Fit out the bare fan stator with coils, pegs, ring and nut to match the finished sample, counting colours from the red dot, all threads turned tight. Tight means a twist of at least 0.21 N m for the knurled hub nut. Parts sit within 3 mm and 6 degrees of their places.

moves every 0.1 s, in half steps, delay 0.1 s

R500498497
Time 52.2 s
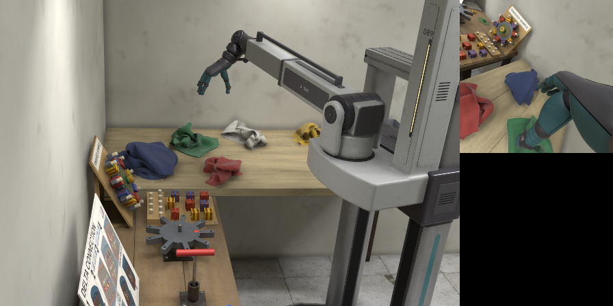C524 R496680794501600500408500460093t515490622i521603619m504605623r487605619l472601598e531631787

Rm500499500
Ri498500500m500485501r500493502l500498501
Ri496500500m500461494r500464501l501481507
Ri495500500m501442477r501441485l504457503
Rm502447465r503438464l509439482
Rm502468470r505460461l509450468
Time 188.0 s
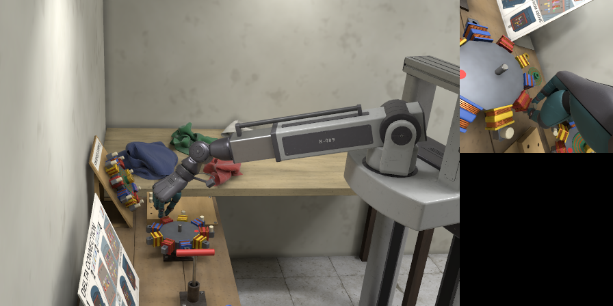C524 R463734638484597520425501434000t515537622i516561622m507532573r492530566l483531559e513677645

R500502500t501505498i500497499m500500501
Rt500502500i500499500
Rt500499500i500501500m500500499r500500501l500500501
Rm500500499r500500501l500500501
Rt500499500i500501500r500500499l500500499
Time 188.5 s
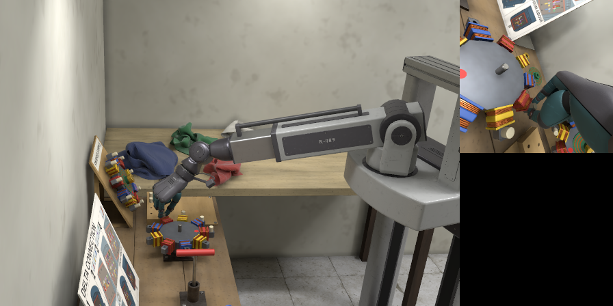C524 R463734638484597520425501434000t515536623i516562622m507532573r492530567l483531559e513677645

Rt500499500i500501500r500500499l500500499
Rt500497500i499503501
Rt500492500i499506501m500501505r500500503l500500504
Rt500490500i499509501m499502508r499501505l500501505
Rt501491499m500501504r499502505l500501508
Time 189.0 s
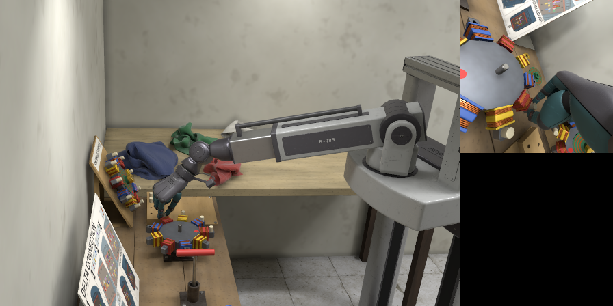C524 R463734638484597520425501434003t515531623i515566623m507533575r493530568l482531560e513677645

Ri500503500m500500506r499502505l500501505
Rt500501500i500499500m500501506l500501504
Rt500500501i500499500r500500502
Rt500499500i500501500r500500502l500501502
Rm500501502l500501502
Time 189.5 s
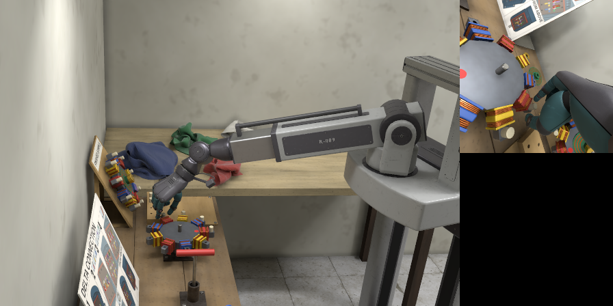C524 R463734638484597520425501434013t515525622i515571623m507535585r492532575l482532567e513677645

Rm500502502r500500502
hold
Rl500500501
Ri500499500r500500501l500499503
R499488502t500504500i500496499
R498472506500498500500i500492499m500499500
R494472529500492500500t500508498i501489498m500499497r500499497l501500498
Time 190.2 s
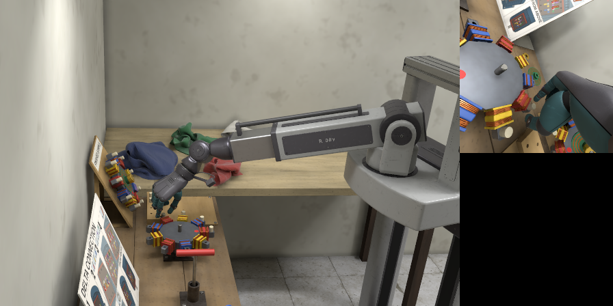C524 R463731638484597520425501434010t515526622i515567623m507537587r492532578l482532570e513675646

R488486561500484500500t500501500i500500501m499500500r500499500l501500500
R485502589500478500500t500502499i500502500
R482512602500474500500t501506499i501498500m500499499r500499498l501500499
R482518605500474500500t500499500i500502500m500500501r499500500l500501501
R482524605501474498500t500503500i500497500m500499499r500500499l500501500
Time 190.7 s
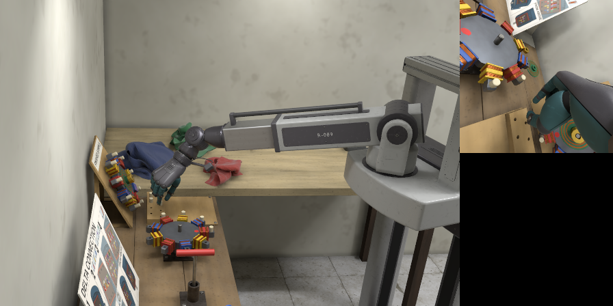C524 R460731660480597516439500421002t516532620i516563622m506536585r492531577l482532569e506675669

R484528596501476498500t499496502i499504501m500501502r500501501l500501502
R484530584500478500500
R490530562500482500500t500497501
R495530537501486498500
R496522517
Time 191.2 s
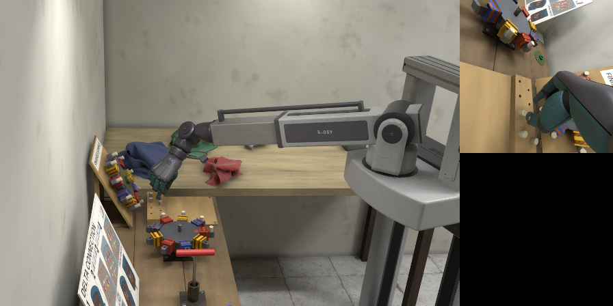C524 R457739679477597511455500411008t515528622i515567623m506536587r492532578l482533570e499683690

hold
hold
hold
hold
R500506500502498501500
R500514500
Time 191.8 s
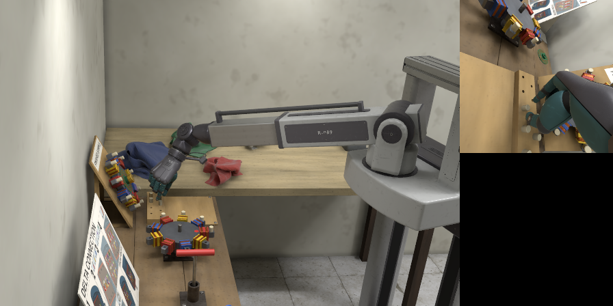C524 R457741680477597512456501410008t515528622i515567623m506537587r492532578l482533570e498684690

R500520500
R498524499
R498520499
R498514499
hold
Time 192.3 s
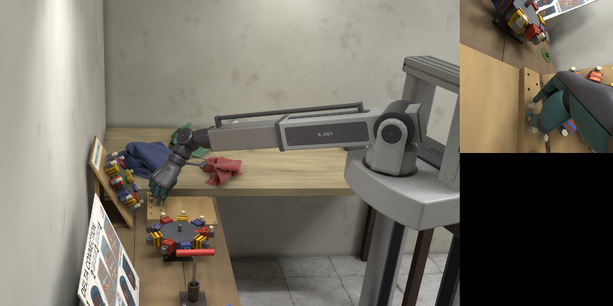C524 R457746680477597512456501410008t515528622i515567623m506537587r492532578l482533570e498688691

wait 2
Rt500505500i500496500
Rt500506500i501494499
Rt500506500
Rt500505500i501496500
Rt500504500i500502500
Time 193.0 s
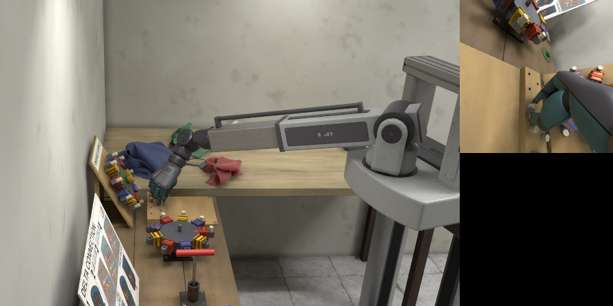C524 R457746680477597512456501410000t515534622i516561622m506537587r492532578l482533570e498688691

Rt500504500
Rt500503499i499501500m500500499
Rt501508497i501494499m500499497r500499497l501499498
Rt501513494i501487497m500498496r500499496l501499496
Rt501510496i502489498m500498496r500499496l502499496
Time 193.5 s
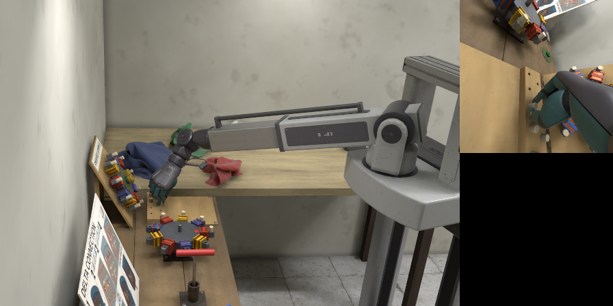C524 R457746680477597512456501410000t515538621i516563622m506536585r492531577l482532569e498688691

Rt501512496i502487497m500498496r500499496l502499496
Rt501513496m500498496r500499496l502500496
Rt501514495m501498496r500499496l501499496
Ri501490497m501499496r500499496l501499496
R498494499t502515494m501499496r500499496l500499496
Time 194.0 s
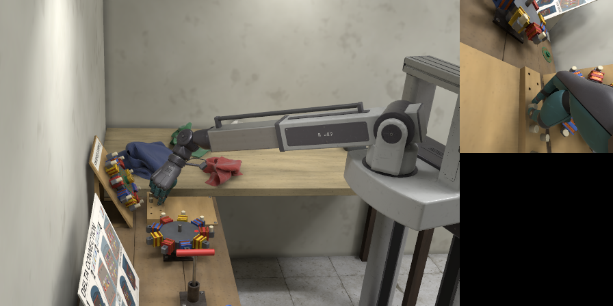C524 R457746680477597512456501410000t515538622i516560622m507533580r492530572l484531563e498688691

R498488499m500499496r500499496
R498480499m500499496r500499496l500500498
R498474499m500499496r500499496l501501498
R498468499m500499496r500500496
R500464500m500499496l500501499
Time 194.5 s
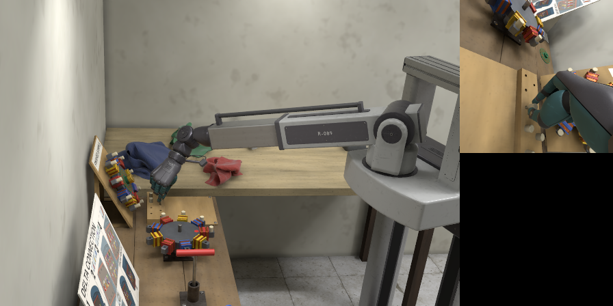C524 R457741680477597512457501410000t515538622i516560622m507532575r492528567l484530558e498683690

R499464489500498500500
R499468470500496500500m500500497r500500497
R498474446500492500500
R496476421500488500500
R496478405500486500500
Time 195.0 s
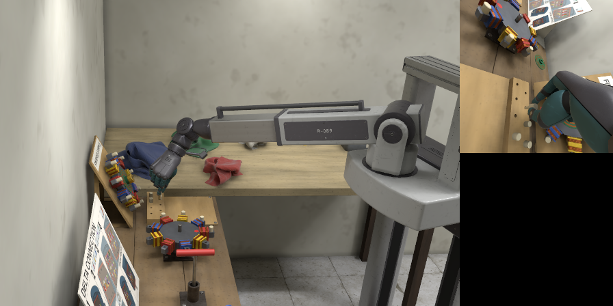C524 R456733673476597511460501408000t515538622i516560622m507532570r492529564l483531557e497676682

R499482399498484499500
R497484401498484499500
R496486400500484500500t503516493i502488497
R497488401500484500500
R499488399498486499500
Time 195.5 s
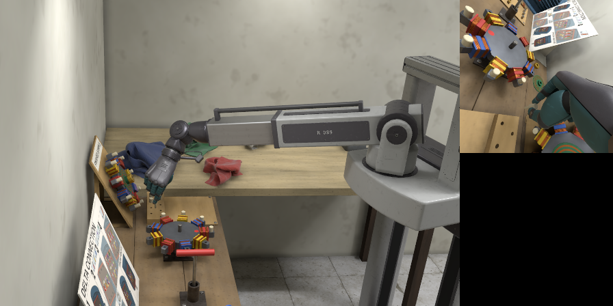C524 R456728647475597508473501404000t515538622i516560622m507532570r492528564l483531557e495673662

R498490407497486500500t502514494i501490497
R496494418499488502500t501509497i500494499l501500500
R496502439500490500500t502511496i501492498
R498510462t501506498i501494499l501500501
R500512482m500501502r499501500l501500502
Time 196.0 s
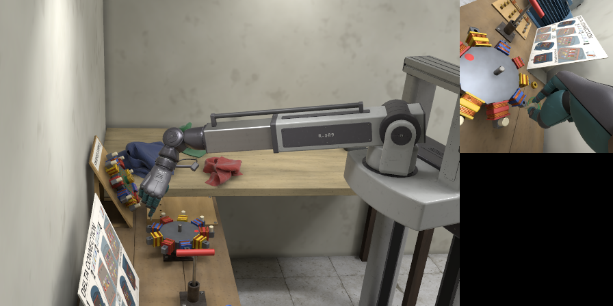C524 R455727626475597505484501401000t516539621i516562622m507532570r492528564l483531556e492672647

R500506494497498500500l501500503
R498502499m500501503r499501501
hold
hold
R500504500
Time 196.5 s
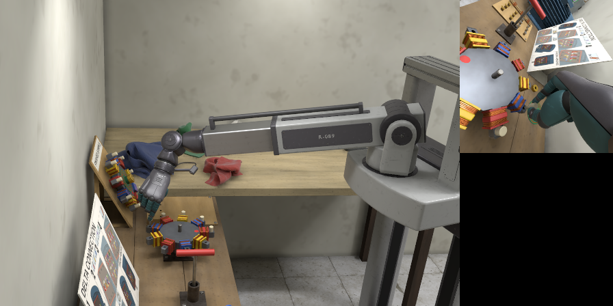C524 R455728625475597504485500401000t516539622i516562622m507533573r492529566l483531558e492673647

R498506499
R496506499
R496504499
R498504499
R498504499
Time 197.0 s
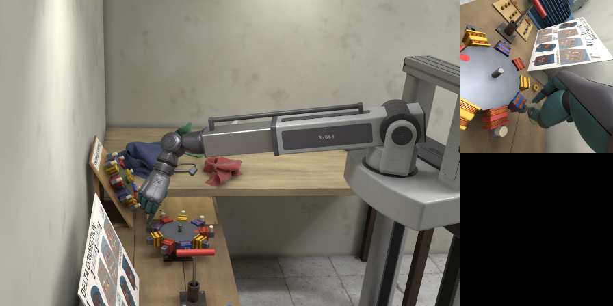C524 R454729625475597504485500401000t516539622i516562622m507533573r492529566l483531558e491674647

R498504499
R498504499
R500504500
hold
hold
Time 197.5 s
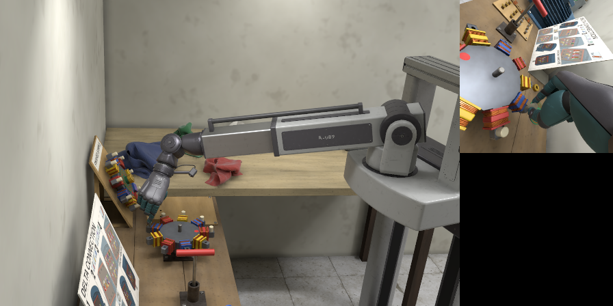C524 R455730625475597504485500401000t516538622i516562622m507533573r492529566l483531558e491675647

hold
R498506499
R498514499
R497518500
R499514502
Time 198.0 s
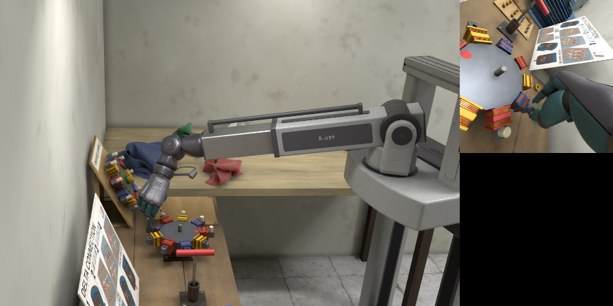C524 R454733624475597504485500401000t516538622i516562622m507533573r492529566l483531558e491677647

R500508500
hold
R498502499
hold
hold
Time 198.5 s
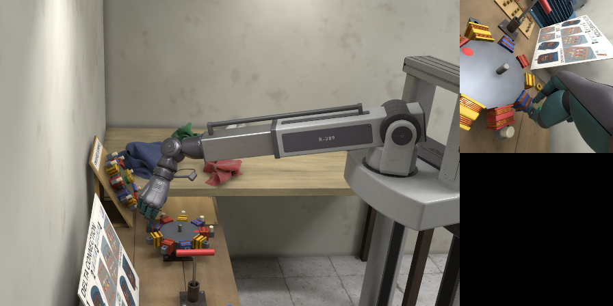C524 R454734625475597504485500401000t516538622i516562622m507533573r492529566l483531558e491678647

hold
Rt500503499i500497499r500500499l500500501
R500502500t501500500i500499500r500500501l500500501
Rt500499500i500501500r500501500l501500500
R498500499r500500499l501500500
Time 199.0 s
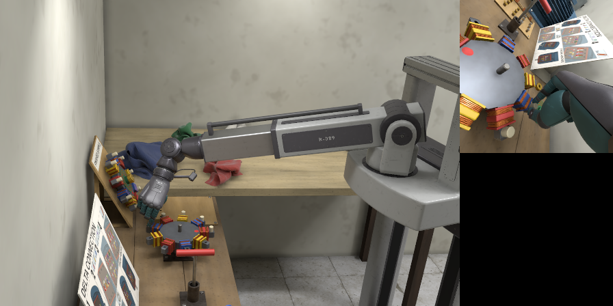C524 R455734625475597504485500401000t516537622i516562622m507533573r492529567l483531559e491678647

Rt500499500i500501500r500500499
Rt500499500i500502500
Rt500495500i499506501m500500501r500500501l500500501
Rt500490500i499508501m500501507r499500503l500500506
Rt500489500i500508500m500501504l499500505
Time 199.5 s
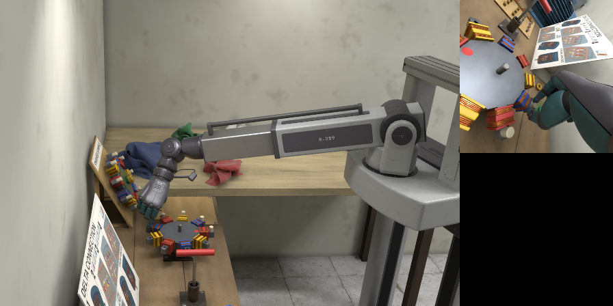C524 R454734624475597504485500401003t516532622i515568623m507533575r492529568l483531560e491678647

Ri500504500m500500507r499500503l499501509
Ri500501500m499501506r500501503
Rr500501503l500502505
R499492502t500503500i500498500m499503506r500502506l501501505
R499476502t500508498i500493499m500502503r500501504l501501503
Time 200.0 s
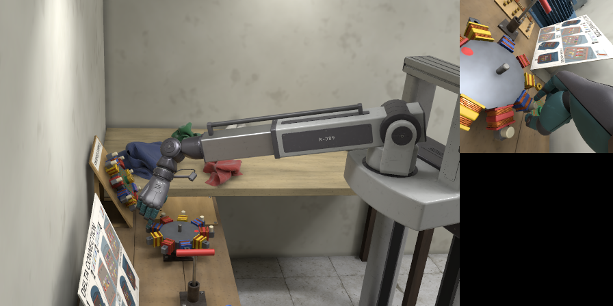C524 R454733625475597504485500401013t515525622i515571623m506535584r492531575l481532568e491677647

R498468514500502500500t500503500i500496500m500501503r500500503l501501503
R495472543500504500500t500503499i500494499m500500501l501500501
R490486570500504500500t500497501i500502500
R488500589501504498500t499500500i500499500
R487510596501506498500t500505498i501495499m500500498r500500498l501500499
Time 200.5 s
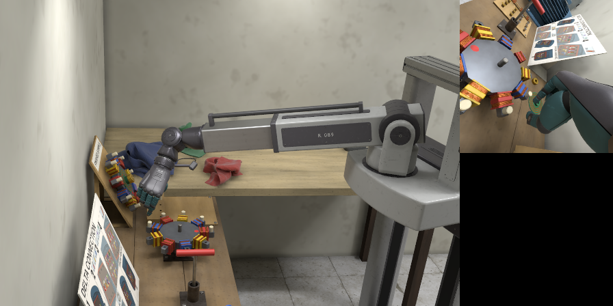C524 R453728638475597505482500402008t515529622i515567623m506536587r492531578l482532570e490673658

R487516596500506500500t501512497i502488498m500498496r500499496l501499497
R487518596502506501500t500498500i500502500m500501500r499500500l500501501
R488520595503506500500t500495502i499506501m500501502
R488522595501506498500l500501502
R488524595500506500500m500500501
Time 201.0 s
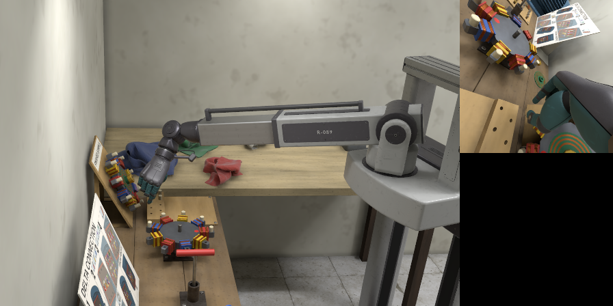C524 R450733663476597506477500403007t515529622i515566623m506536587r491531578l481532570e488678680

R489526590502506501500
R490524580502506501500t500499500
R490522565
R493520546501504498500
R495516527
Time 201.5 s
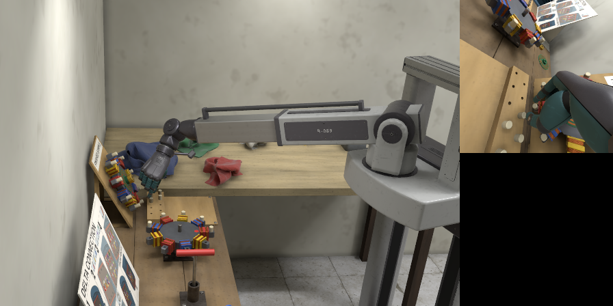C524 R448739683475597507473500404008t515528622i515567623m506536587r491531578l481532570e486683696

R498508512
hold
hold
hold
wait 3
R501506498
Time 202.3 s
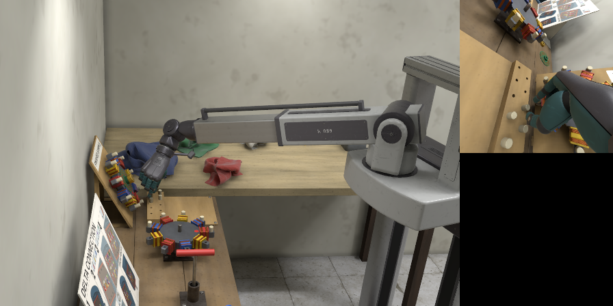C524 R448740684476597508472501404008t515528622i515567623m506536587r491531578l481532570e485684697

R501512498
R500520500
R498522499
R498520499
R498514499
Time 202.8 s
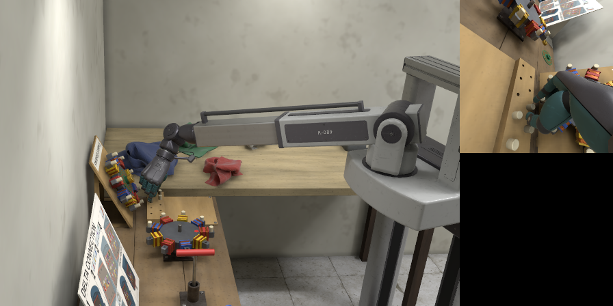C524 R448745684476597508472501404008t515528622i515567623m506536587r491531578l481532570e486688698

hold
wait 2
Rt500503500i500497500
Rt500505500i501495499
hold
Rt500504500
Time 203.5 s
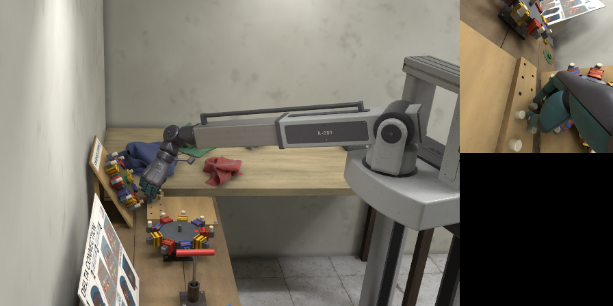C524 R448746684476597508472501404003t515531622i516563622m506536587r491531578l481532570e486689698

Rt500504500i500502500
Rt500504500i499503501
Rt500504500i499504501
Rt499504500i499502500
Rt499504500i500498500
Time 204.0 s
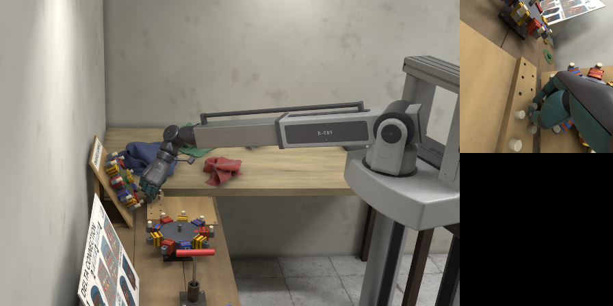C524 R448746684476597508472501404000t515537622i515566623m506536587r491531578l481532570e486689698

Rt500504500
Rt500504500i500499500
Rt500501499i500502500
Rt501506497i501496499m500499498r500500499l501500499
Rt501508496i501493499m500498496r501499496l502499496
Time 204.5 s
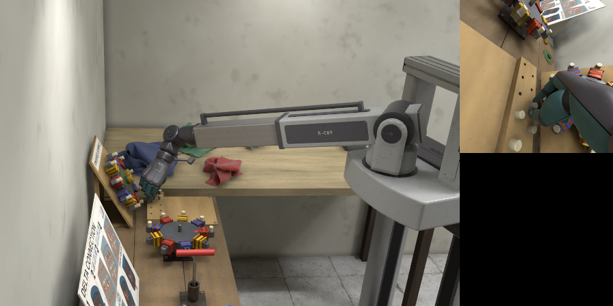C524 R448746684476597508472501404000t515539622i515566623m506536587r491531578l481532570e486689698

Rt501506497i501495499m500498496
Rt500506498m500498496r500499496l502499496
Rt500507498i500494499m501498496r500499496l502500496
Rt500508498m501498496r500499496l501500496
R498494499i501494499m500498496r500499496l501500496
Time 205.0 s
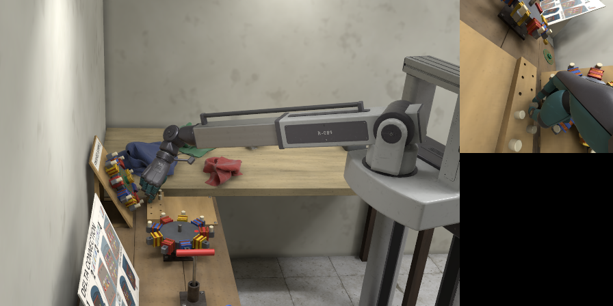C524 R448746684476597508472500404000t515540622i516563622m506535583r492530573l483531564e486689698

R498488499t501510497i501493499m500498496r500499496l501500497
R500480497m500499496r500499496l501500497
R498474499t501511496m500499496r500499496l500500497
R498468499t501512496i501493499m500499496r500499496
R500464500m500499496r500500496l500500498
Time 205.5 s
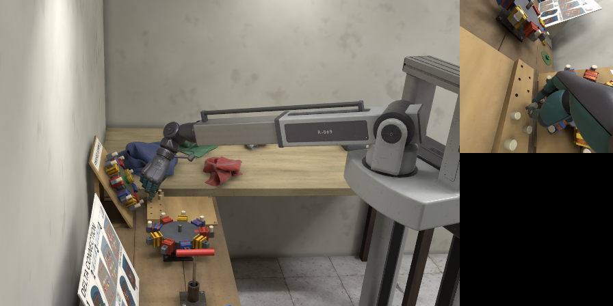C524 R448741684476597508472501404000t515540622i516563622m506534580r492528568l483531559e486684697

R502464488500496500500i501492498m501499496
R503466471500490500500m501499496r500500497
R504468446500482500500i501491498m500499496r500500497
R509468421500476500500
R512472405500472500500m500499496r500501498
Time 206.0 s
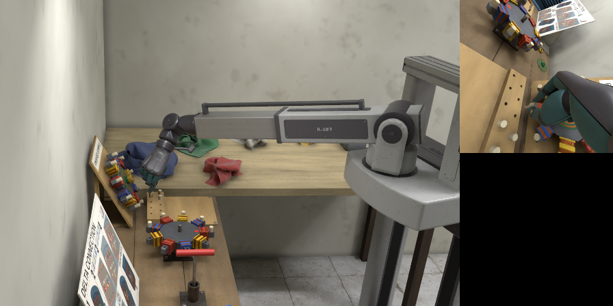C524 R449732676475597505481501402000t515541622i516564622m507534576r492528565l483531557e485676690

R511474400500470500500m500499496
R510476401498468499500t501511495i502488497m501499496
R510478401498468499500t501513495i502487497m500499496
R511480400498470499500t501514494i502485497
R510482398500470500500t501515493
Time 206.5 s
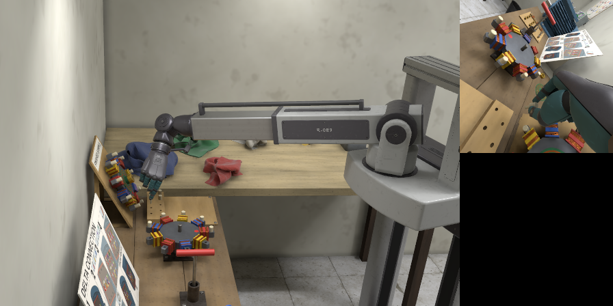C524 R452726651475597498509501400000t516545621i516560622m507533571r492529564l483531557e481671669

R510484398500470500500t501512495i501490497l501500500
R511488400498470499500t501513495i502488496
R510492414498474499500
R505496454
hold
